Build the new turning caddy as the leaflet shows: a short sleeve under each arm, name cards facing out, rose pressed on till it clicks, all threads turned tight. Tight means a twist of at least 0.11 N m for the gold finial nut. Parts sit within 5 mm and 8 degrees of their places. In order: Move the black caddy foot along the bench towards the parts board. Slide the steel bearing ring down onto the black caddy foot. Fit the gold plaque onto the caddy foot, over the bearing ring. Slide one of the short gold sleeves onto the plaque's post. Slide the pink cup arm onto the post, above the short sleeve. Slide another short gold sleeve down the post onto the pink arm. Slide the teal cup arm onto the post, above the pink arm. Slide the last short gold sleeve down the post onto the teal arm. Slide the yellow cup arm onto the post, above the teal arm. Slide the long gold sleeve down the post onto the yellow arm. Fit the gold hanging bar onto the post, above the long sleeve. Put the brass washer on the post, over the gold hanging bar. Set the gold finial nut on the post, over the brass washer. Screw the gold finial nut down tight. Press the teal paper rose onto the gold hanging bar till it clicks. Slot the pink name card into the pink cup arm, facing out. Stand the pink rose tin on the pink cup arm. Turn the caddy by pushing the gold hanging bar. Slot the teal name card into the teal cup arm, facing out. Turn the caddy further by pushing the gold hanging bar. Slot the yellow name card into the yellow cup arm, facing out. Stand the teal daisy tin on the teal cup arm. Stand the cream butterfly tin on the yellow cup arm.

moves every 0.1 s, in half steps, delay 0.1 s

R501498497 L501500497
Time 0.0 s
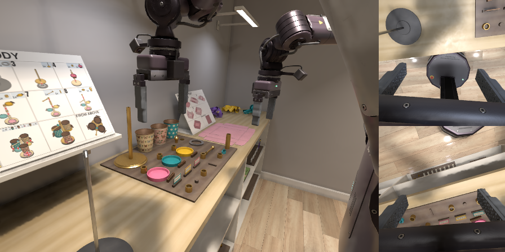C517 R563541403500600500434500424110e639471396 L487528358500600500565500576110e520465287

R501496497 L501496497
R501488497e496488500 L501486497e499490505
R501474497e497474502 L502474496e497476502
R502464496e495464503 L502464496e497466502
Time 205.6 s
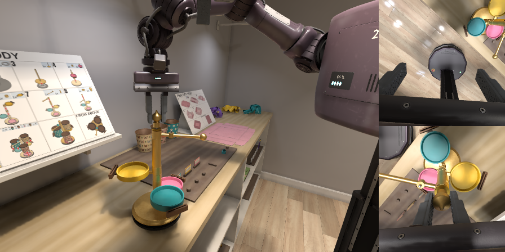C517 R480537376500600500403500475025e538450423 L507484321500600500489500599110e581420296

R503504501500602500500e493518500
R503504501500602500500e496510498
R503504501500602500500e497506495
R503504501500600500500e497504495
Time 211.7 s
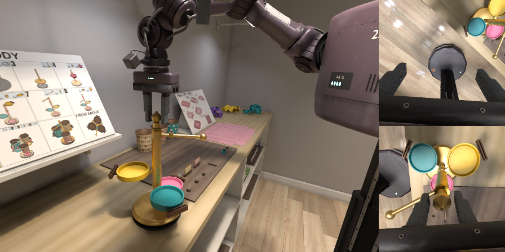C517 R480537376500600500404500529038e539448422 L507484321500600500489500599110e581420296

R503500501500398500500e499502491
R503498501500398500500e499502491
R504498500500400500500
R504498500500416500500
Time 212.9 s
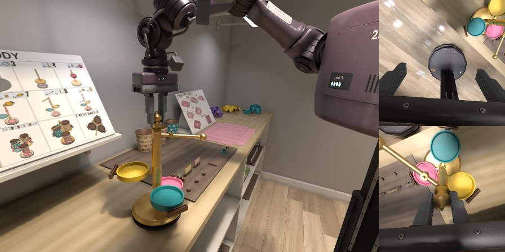C517 R480537376500600500429500429025e540446421 L507484321500600500489500599110e581420296

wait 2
R503500501500512500500
R503502501500530500500
R503504501500558500500
R503504501500584500500
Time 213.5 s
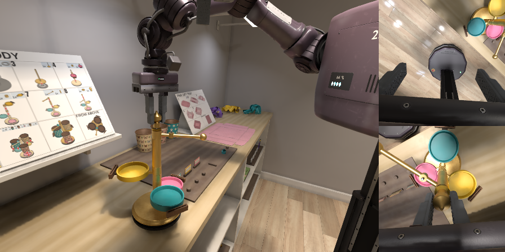C517 R480537376500600500422500437025e539447421 L507484321500600500489500599110e581420296

R503504501500598500500
R503504501500602500500
R503504501500602500500
R503504501500602500500e492516498
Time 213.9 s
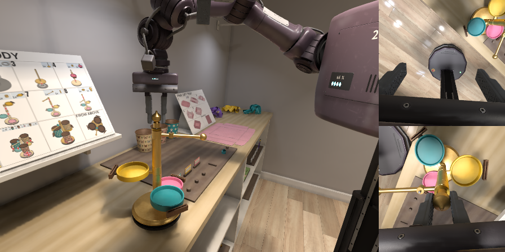C517 R480537376500600500400500503025e537451424 L507484321500600500489500599110e581420296

R503502501500602500500e498504497
R503502501500600500500e497506495
R503502501500600500500e498502492
R503502501500602500500
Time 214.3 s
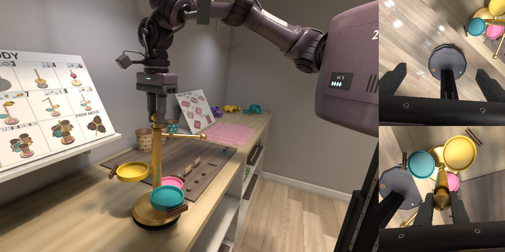C517 R480537376500600500431500572025e536453425 L507484321500600500489500599110e581420296

R503502501500602500500e494508494
R503502501500600500500e498500489
R503502501500600500500e497504490
R501502502500600500500e497504490
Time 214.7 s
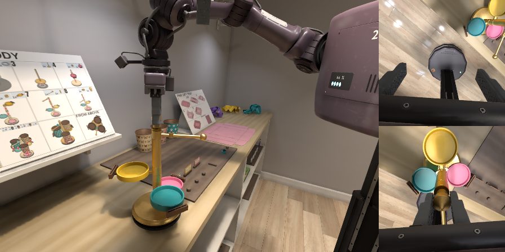C517 R480537376500600500502500600025e536453425 L507484321500600500489500599110e581420296

R501502502500600500500e497502490
R501502502500600500500e496506493
R501502502500600500500e496506493
R501502502500602500500e496506493
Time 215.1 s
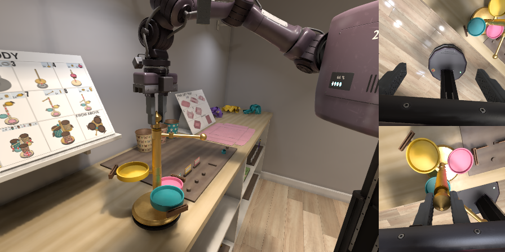C517 R480537376500600500564500577025e536453425 L507484321500600500489500599110e581420296

R501502502500602500500e498504492
R503502501500600500500e498504492
R504502502500600500500e496504493
R504502502500600500500e495504491
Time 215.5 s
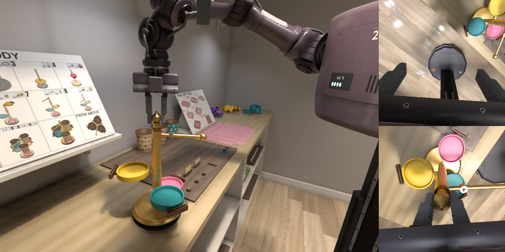C517 R480537376499600500600501500025e536453425 L507484321500600500489500599110e581420296

R504502502500600500500e495506491
R504502502500600500500e497504490
R504502502499602498500e497504490
R504502502500602500500e497504490
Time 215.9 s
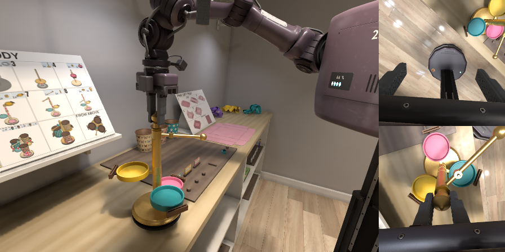C517 R480537376499600500571501430025e536453425 L507484321500600500489500599110e581420296

R504502502500600500500
R504502502499598498500e493510492
R503502501500566500500
R503502501500524500500
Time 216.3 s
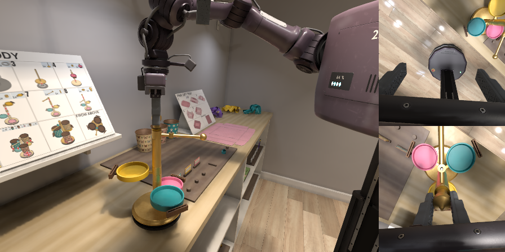C517 R480537376500600500502500400025e536454425 L507484321500600500489500599110e581420296

hold
hold
R503502501500500500513
hold
hold
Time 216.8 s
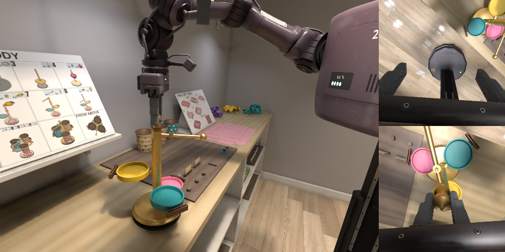C517 R480537376500600500490500400025e536454425 L507484321500600500489500599110e581420296

hold
hold
hold
R504496500500494500500
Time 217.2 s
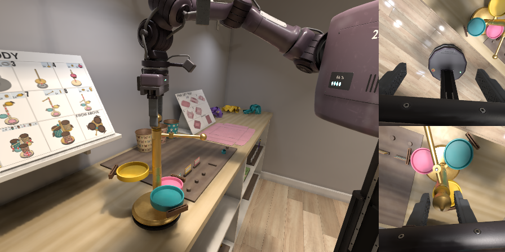C517 R480538376500600500490500400038e536454425 L507484321500600500489500599110e581420296

R505494501500478500500
R505496501500456500500
R504496500500428500500e507486484
R502498499500408500500
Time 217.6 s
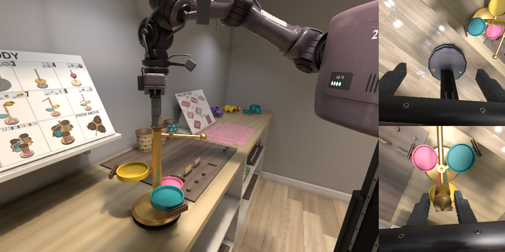C517 R480538377500600500516500401038e536453425 L507484321500600500489500599110e581420296

R502498499500402500500
R503498501500400500500
R504498502500400500500e502494492
R503498501498400501500e498502497
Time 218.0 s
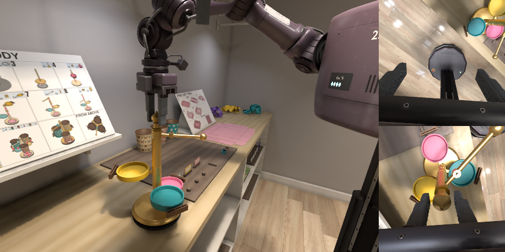C517 R480537376500600500580500440038e538449422 L507484321500600500489500599110e581420296

R503500501498400501500e496506498
R503500501501400502500
R503500501500400500500e497504490
R504498500500400500500e494510497
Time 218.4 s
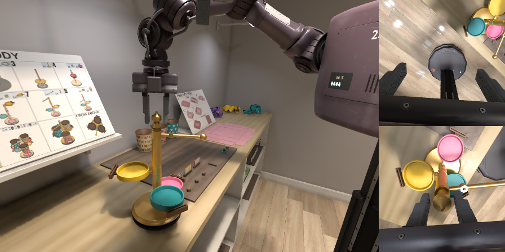C517 R480537376500600500599500513038e539448423 L507484321500600500489500599110e581420296

R503498501500400500500e494512497
R503498501500398500500
R503500501500400500500e499502491
R504498500498400501500e495506496
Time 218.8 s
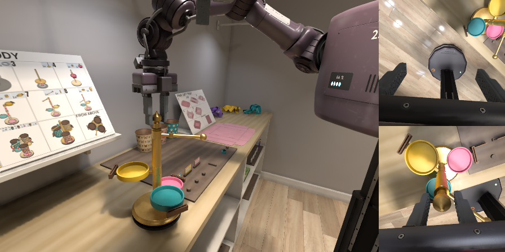C517 R480537377500600500561500579038e539448423 L507484321500600500489500599110e581420296

R504498500498400501500e495506496
R503498501500400500500e498506492
R503500501500400500500e497506490
R503500501500400500500e498504492
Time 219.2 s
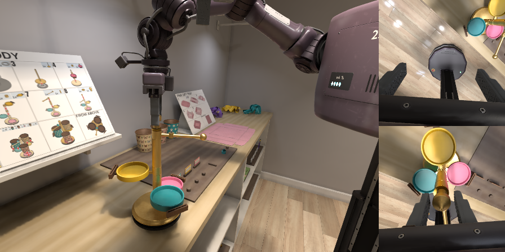C517 R480537377501600500489500599038e539448423 L507484321500600500489500599110e581420296

R504498500500400500500e498504492
R504498500498398501500e498502492
R503498501498398501500e498502492
R503498501500400500500e498504492
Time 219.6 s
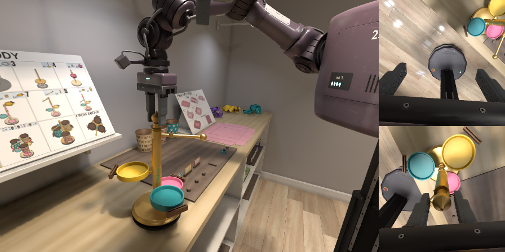C517 R480537376500600500422501562038e539448423 L507484321500600500489500599110e581420296

R503498501500400500500e495508491
R503500501500400500500
R503500501500400500500e498504492
R503498501500400500500
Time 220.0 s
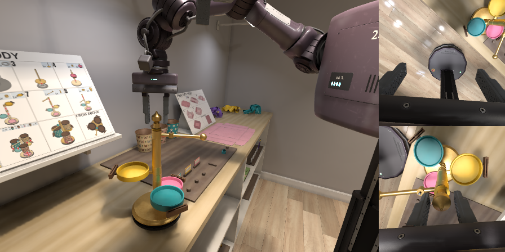C517 R480537376501600500400501500038e539448422 L507484321500600500489500599110e581420296

R503498501500400500500
R503498501498416501500
R504498500500456500500
R503498501500488500500
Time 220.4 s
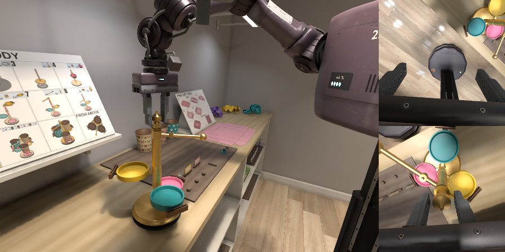C517 R480537377500600500428500431038e540445421 L507484321500600500489500599110e581420296

hold
hold
R503500501500500500463
hold
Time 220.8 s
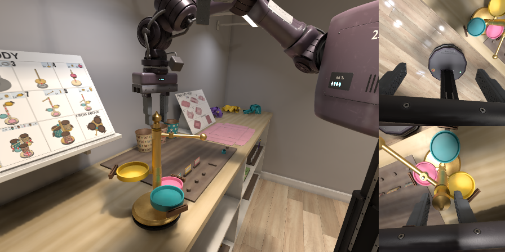C517 R480537376500600500430500429038e541445420 L507484321500600500489500599110e581420296

R504498500
hold
hold
hold
hold
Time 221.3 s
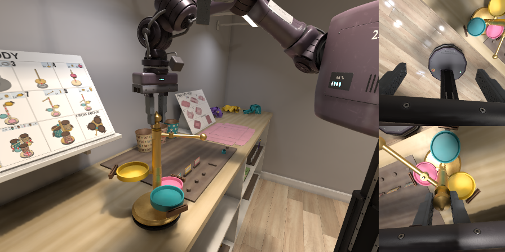C517 R480537376500600500430500429025e541445420 L507484321500600500489500599110e581420296

hold
R503500501500506500500
R503504501500520500500
R503506501500544500500
R503506501500574500500
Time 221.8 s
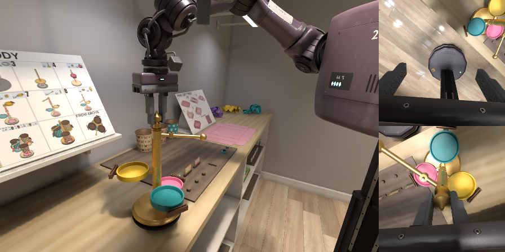C517 R480537376500600500425500434025e540445421 L507484321500600500489500599110e581420296

R503506501500596500500
R503506501500604500500
R503506501500606500500
R503506501500606500500
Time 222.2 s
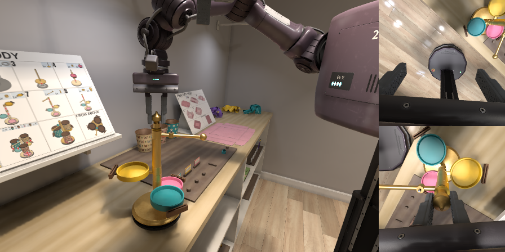C517 R480537376500600500400500495025e538450423 L507484321500600500489500599110e581420296

R503506501500606500500e490518499
R503506501502606499500
R503506501502604499500e497508495
R503506501500604500500e499502494
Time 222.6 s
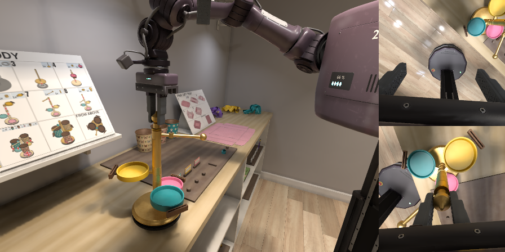C517 R480537376500600500421500561025e536454425 L507484321500600500489500599110e581420296

R503506501502606499500e498504492
R503506501502606499500e496508493
R503506501500594500500e497506495
R503506501500566500500
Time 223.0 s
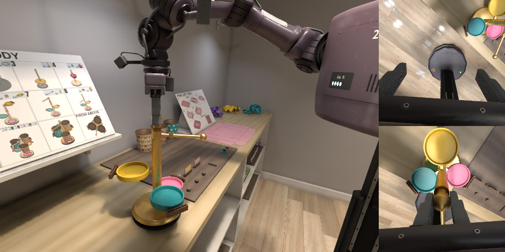C517 R480537376500600500500500600025e536453425 L507484321500600500489500599110e581420296

R503506501500544500500
R503506501500536500500e498502492
R503506501500536500500
R503506501500536500500
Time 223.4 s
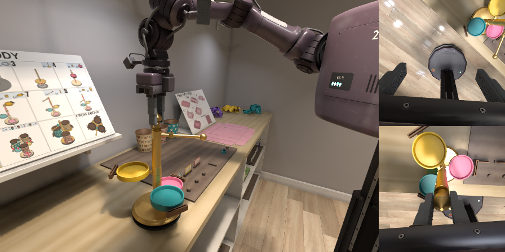C517 R480537376500600499539501592025e536453425 L507484321500600500489500599110e581420296

R503506501502546499500e496508493
R503506501500574500500e498502492
R503506501500596500500e499500491
R503506501502604499500e498504492
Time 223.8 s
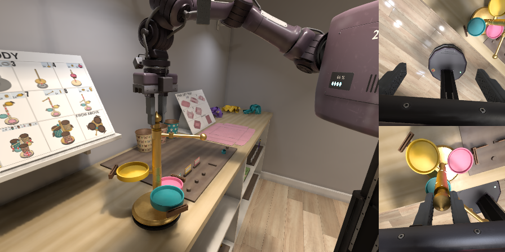C517 R480537376500600499573501569025e536454425 L507484321500600500489500599110e581420296

R503506501500606500500e496506493
R503506501500604500500e496506493
R503506501500604500500e496506493
R503506501500606500500e496506493
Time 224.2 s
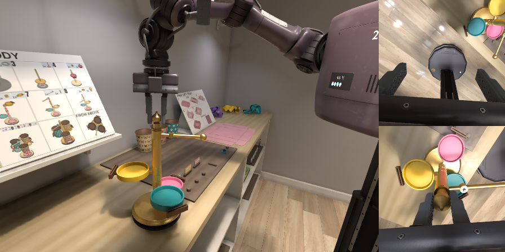C517 R480538376499600500600501496025e536453425 L507484321500600500489500599110e581420296

R503504501500606500500e496508493
R503504501499606498500e496506493
R503504501499594498500e499500491
R503504501500568500500
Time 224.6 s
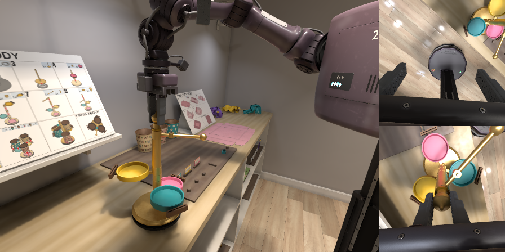C517 R480538376500600500566500425025e536453425 L507484321500600500489500599110e581420296

R503504501500548500500
R503504501500540500500e494508494
R503504501500534500500
R503504501500524500500
